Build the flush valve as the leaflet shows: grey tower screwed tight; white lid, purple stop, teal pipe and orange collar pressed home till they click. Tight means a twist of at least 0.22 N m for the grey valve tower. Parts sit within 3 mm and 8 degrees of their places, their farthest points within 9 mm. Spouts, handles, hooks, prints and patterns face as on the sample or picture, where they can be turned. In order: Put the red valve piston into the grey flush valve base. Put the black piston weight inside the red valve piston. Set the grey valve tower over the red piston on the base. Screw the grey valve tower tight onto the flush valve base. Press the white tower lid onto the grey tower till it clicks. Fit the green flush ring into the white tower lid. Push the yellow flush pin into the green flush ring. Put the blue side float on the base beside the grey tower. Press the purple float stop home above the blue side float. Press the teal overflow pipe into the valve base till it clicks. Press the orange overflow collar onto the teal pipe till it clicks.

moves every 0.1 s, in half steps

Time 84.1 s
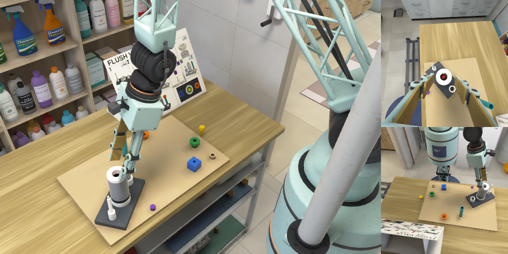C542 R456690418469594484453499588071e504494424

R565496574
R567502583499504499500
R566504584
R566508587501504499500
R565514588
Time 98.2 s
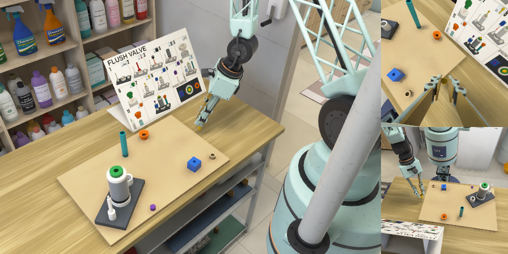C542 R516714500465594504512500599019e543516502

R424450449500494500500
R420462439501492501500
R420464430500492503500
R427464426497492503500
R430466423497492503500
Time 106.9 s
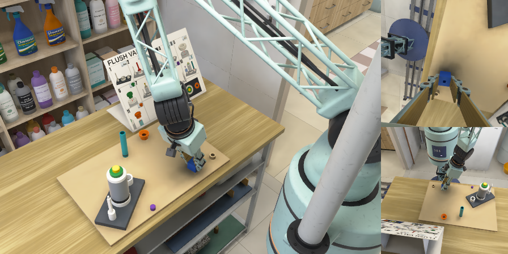C542 R511725454521594528420500560035e474530437

R500500500500500500464
hold
hold
R500496500
R499484499
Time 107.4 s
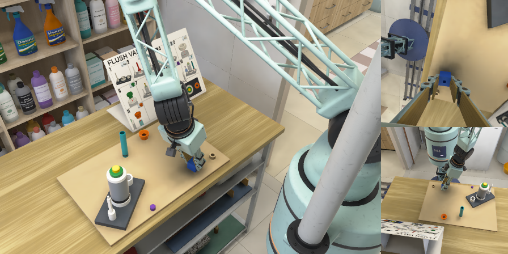C542 R511724454521594528420500560034e474529437

R494466494500498500500
R479444479499496499500
R460430464499492499500
R450426454500490500500
R449430453500490500500
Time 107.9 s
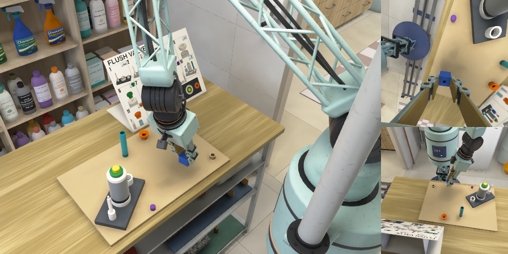C542 R503707446519594530416499555034e484512423

R449432453499490499500
R447432454499490499500
R446430453499490499500
R441428448499490501500
R439432443499488501500
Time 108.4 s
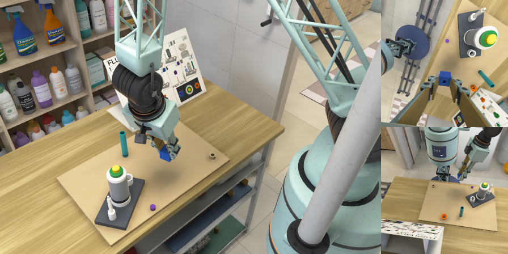C542 R488688432516594531411499546034e499495405

R433442440499486499500
R426454436499486499500
R423468430499486499500
R421480429499484501500
R419492429499484501500
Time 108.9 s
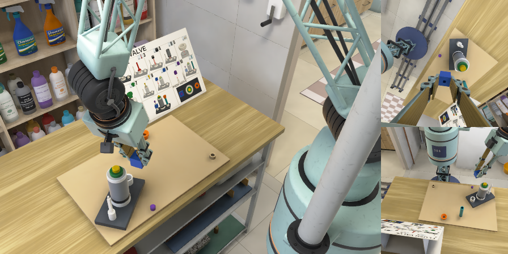C542 R470678416513594533406501535034e504490389

R417502427499484501500
R416508426499484501500
R429526436500486503500
R447550454499488504500
R467562474499492504500
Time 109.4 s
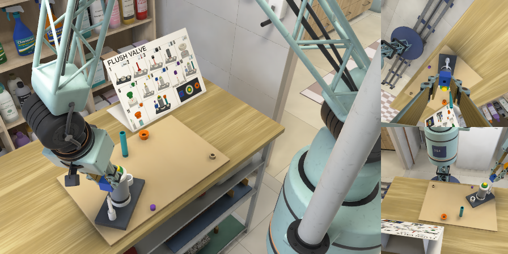C542 R450685398509593535403501522034e495499376

R487554490
R499534499497498503500
R501516501
hold
hold
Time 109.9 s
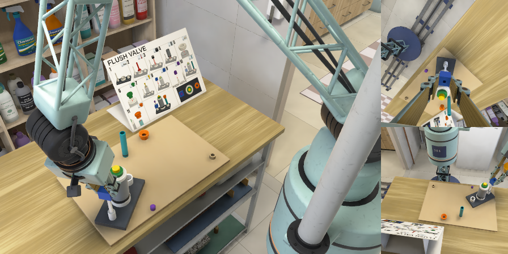C542 R449692397507594534402500521034e489504375

R499504501
R500508500
R500508500
hold
hold
hold
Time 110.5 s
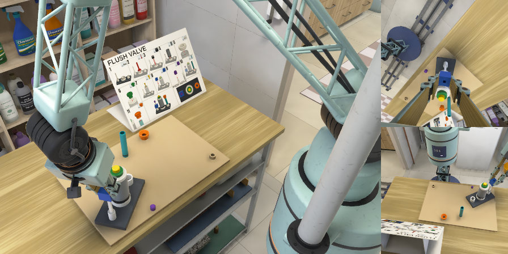C542 R449693397507594534402500521034e488505375

R501502501
R501506501
R500512500
R500516500
R500518500
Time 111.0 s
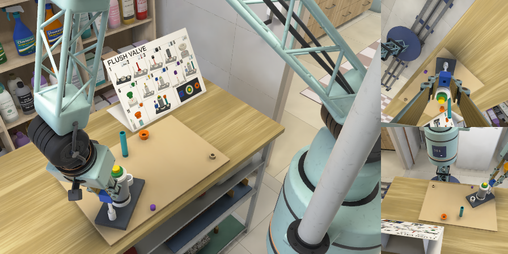C542 R449696397508594535402500521034e487507375

R500520500
R500526500
R500540500
R500554500
R500554500
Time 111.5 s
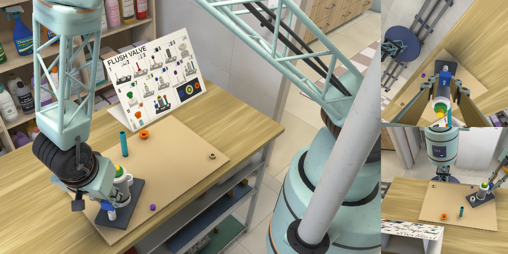C542 R449706397508593535402501521034e480514374

R500544500
R501530499
R500520500
R500510500
hold
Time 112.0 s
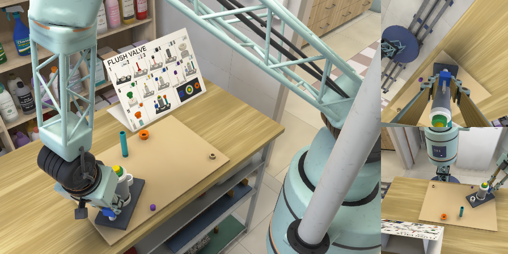C542 R449713397508594534402500521034e475520373

hold
R500502500500502500514
hold
hold
R500500500
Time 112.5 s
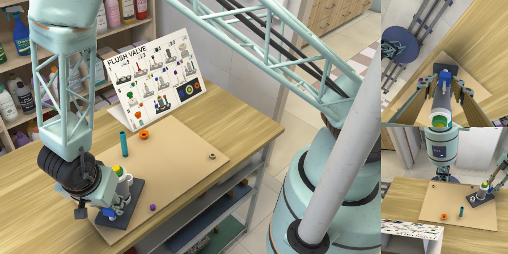C542 R449713397508594534402500522048e475520373

R500496500
R499482499
R500464497
R500434494
R503410494500498500500
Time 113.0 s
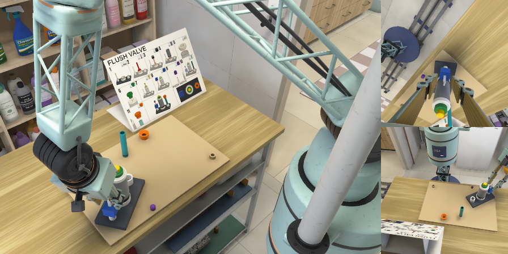C542 R449705397507594534402500522048e480514373

R518400504497494506500
R533408515494492511500
R544436526486494517500
R550464532480496520500
R553486535475500517500
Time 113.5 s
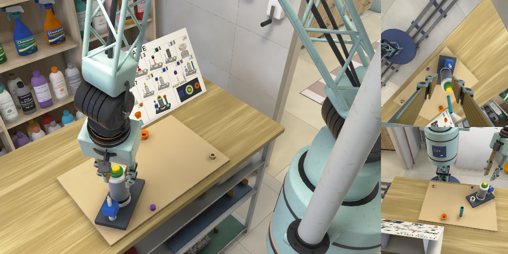C542 R459684402491597523402487517048e503492383

R551496531470504513500
R544506526472508509500
R538512524475510503500
R536516521476510502500
R531518519477510500500
